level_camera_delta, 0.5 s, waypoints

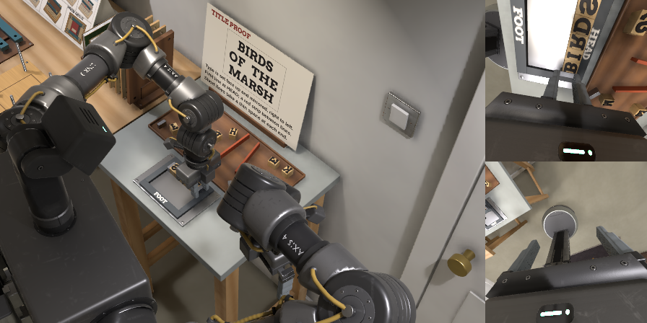R 54 1088 613, 0 100 0, 51 0 -86, 110. L -90 1462 1049, 0 100 0, 72 0 70, 25. Camera 2347, 1 79 62, 100 -1 0

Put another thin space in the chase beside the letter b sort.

R500500500500500500500 L503506502500500500475
